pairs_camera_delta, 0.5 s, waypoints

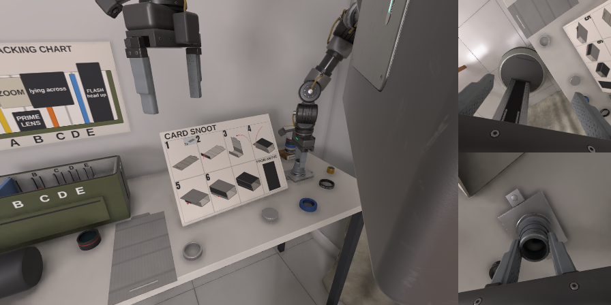R 295 41 888, 2 90 43, -10 -43 90, 37. L -87 -91 349, 3 90 43, 40 -40 82, 110. Base. Camera 492, -3 -90 -43

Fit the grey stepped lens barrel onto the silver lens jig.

R: position x=+0 y=+3 z=+1 rotation rx=+0.8 ry=+25.2 rz=+12.0 grip=-37 | L: position x=+0 y=+0 z=+0 rotation rx=+0.0 ry=+0.0 rz=-0.1 | base forward=+0 left=+0 turn_left=+0.0
